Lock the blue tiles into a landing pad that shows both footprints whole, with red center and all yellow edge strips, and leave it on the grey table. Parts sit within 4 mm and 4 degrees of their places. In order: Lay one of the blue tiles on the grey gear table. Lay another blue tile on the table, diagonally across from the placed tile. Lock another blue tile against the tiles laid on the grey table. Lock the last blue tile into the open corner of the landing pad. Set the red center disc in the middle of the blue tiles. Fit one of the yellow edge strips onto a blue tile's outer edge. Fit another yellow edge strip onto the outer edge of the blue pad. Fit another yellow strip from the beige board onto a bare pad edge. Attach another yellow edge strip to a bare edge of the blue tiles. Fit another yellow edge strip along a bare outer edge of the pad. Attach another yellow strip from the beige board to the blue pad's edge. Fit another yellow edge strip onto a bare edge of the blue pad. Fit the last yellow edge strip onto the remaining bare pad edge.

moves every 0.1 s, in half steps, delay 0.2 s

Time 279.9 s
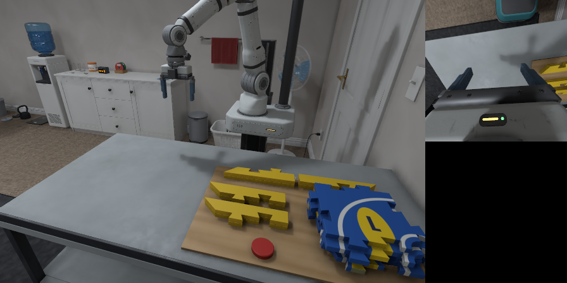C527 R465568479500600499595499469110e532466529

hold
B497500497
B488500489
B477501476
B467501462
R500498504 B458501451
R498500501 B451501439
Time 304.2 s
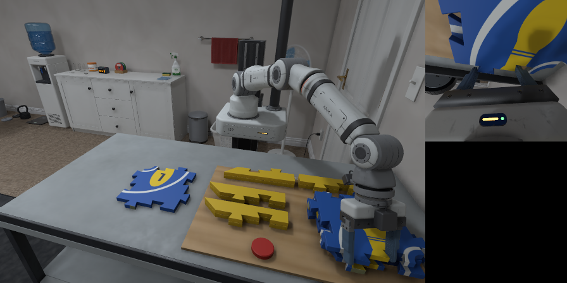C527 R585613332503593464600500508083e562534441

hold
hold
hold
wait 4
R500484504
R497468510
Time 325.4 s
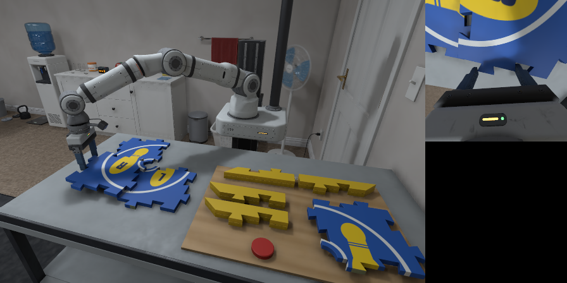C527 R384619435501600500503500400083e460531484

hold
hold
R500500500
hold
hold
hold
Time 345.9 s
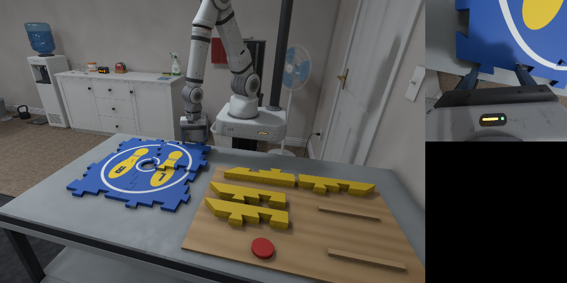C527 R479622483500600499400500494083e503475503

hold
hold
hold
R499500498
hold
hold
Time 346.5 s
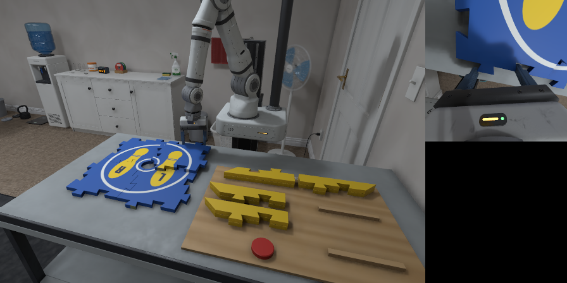C527 R479622483500600499400500495083e503475503

hold
R502500506
R502500510502498499500
R502500512
R504500509
R501506504
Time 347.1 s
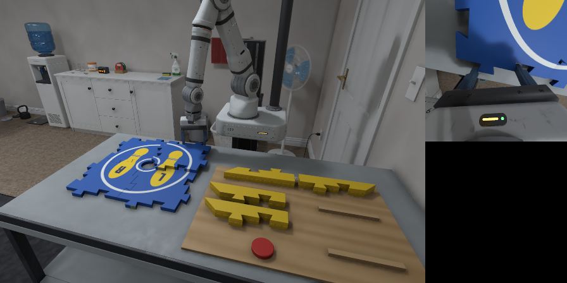C527 R479622484500600500400500494083e503475503

R500510500
R500514500
R500512500
R500508500
R500502500
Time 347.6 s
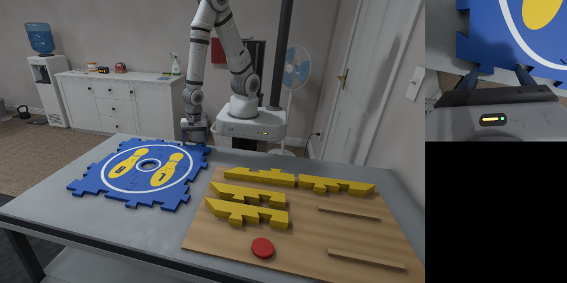C527 R480625485500600500400500494083e501476502

hold
hold
R500500500500500500510
R500500500500500500509
hold
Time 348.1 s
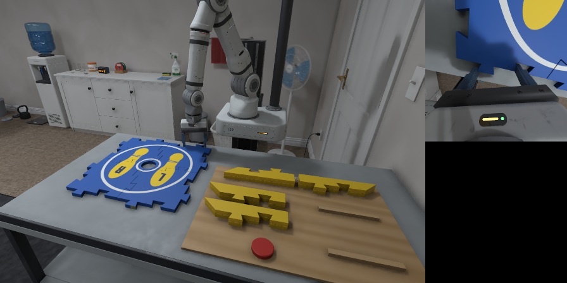C527 R480626485500600500400500494083e500477501

hold
R500492500
R500480500
R502460499
R502440495
R507434480500500500476
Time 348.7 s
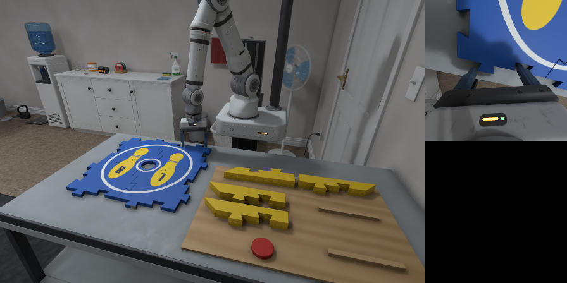C527 R480624485500600500400500494092e501476503

R516444458500498500500
R526464428
R534484399500496500500
R542496379500496500500
R546500373500496500500
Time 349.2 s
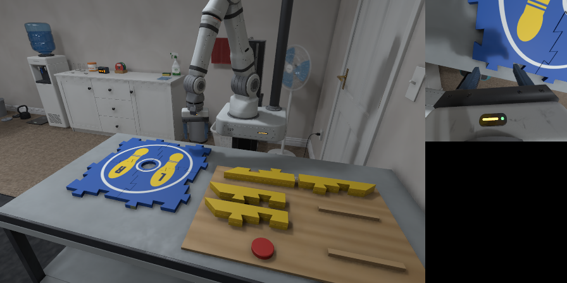C527 R483610476500600500400500493071e514469508

R547500371499496498500
R545500371499494498500
R545500371
R547500371498496501500
R547500371498496501500
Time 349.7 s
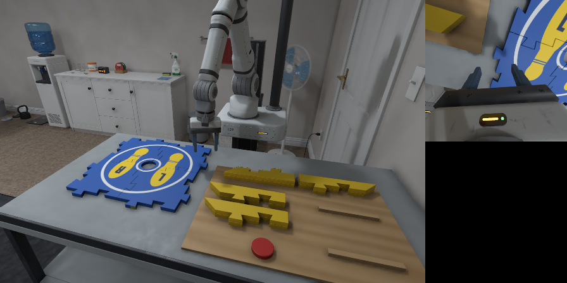C527 R495610444500600501401500489068e519474492

R546500369498494501500
R544502370
R545500371497496499500
R545500371499496498500
R545500371499494498500
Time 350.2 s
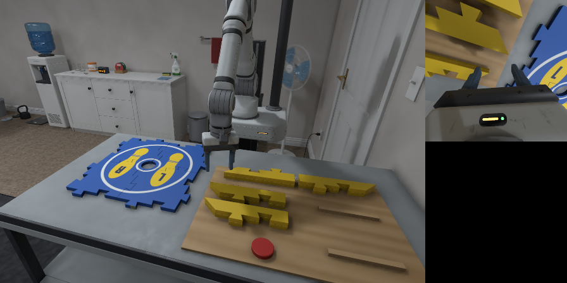C527 R507609411499600500401499485068e524484474

R547502371498494501500
R547500371498496501500
R545498371498496501500
R543500372
R542504379498496501500
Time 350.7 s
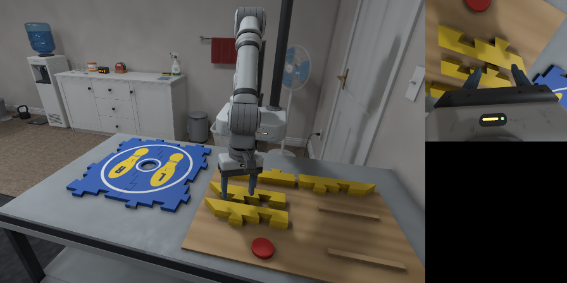C527 R520609377500600500402500480068e530501456

R538512391498496501500
R527518419
R514524454499498498500
R506518481
hold
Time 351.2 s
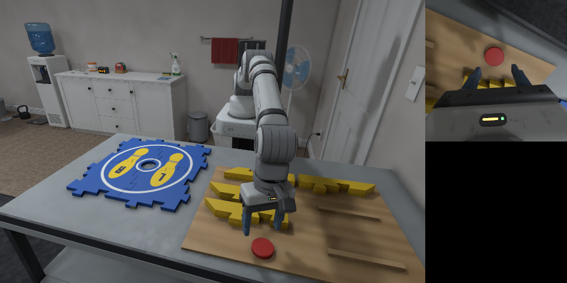C527 R531611349499600500403500477068e535531440

R499502498498500501500
hold
hold
hold
R500506504
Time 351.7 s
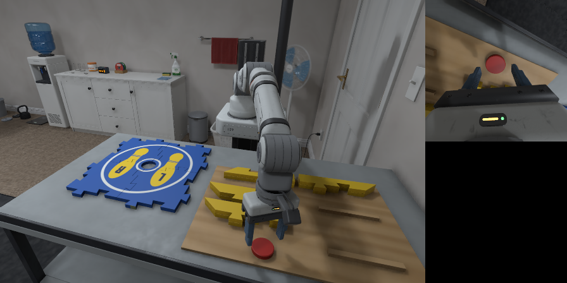C527 R531614346500600500403500476068e536537438

R500516506
R500528506
R502536506
R501534504
R501524502500498500460
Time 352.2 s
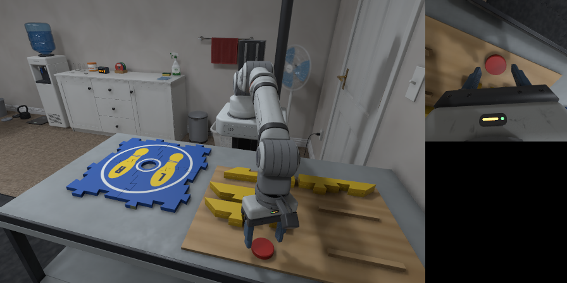C527 R531618347500600500403500477068e536537438

R500512500500498500460
R500506500500500500460
R500502500500500500460
R501500502500500500460
R501500502500500500490
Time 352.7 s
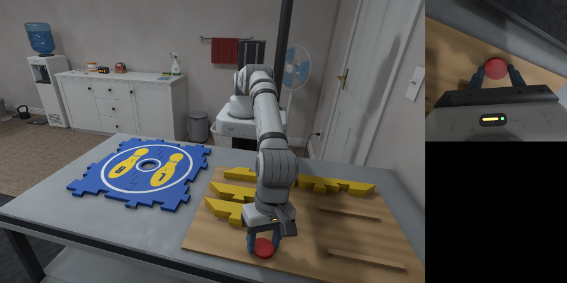C527 R532623348500600500403500476053e536539438

R500500500500500500490
R500500500500500500490
hold
hold
hold
hold
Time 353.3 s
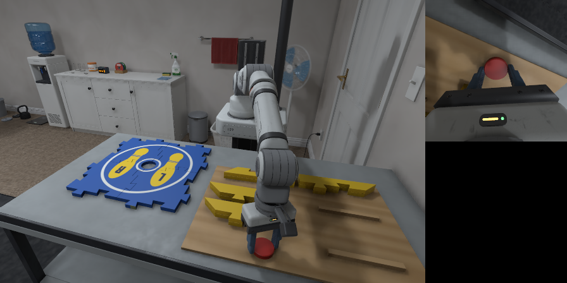C527 R532623348500600500403500476052e536539438

R500488500
R499472503
R496450506
R490440512
R472450528
R454472548
R435488570
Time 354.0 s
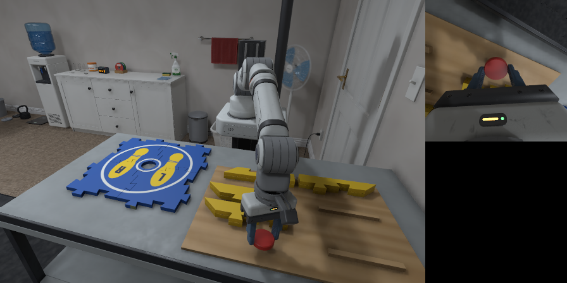C527 R531614349500600500403500476052e535532439

R419496584
R412498594
R409500597
R409500597502500499500
R409500597
